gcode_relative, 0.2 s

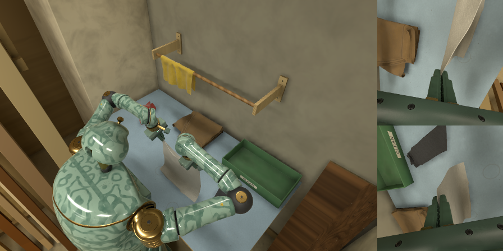R 405 -110 268, 27 -1 -96, -96 1 -27, 2. L 405 140 267, 28 1 -96, -96 1 -28, 2. Base. Camera -45 -548 1158, 49 52 -70, 71 -70 -2

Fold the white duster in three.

T1 G91 G1 X15.1 Y-0.3 Z-15.8 A0.0 B-1.3 C0.0 S0.0
T2 G91 G1 X15.0 Y0.1 Z-15.9 A0.0 B-1.1 C0.2 S0.0
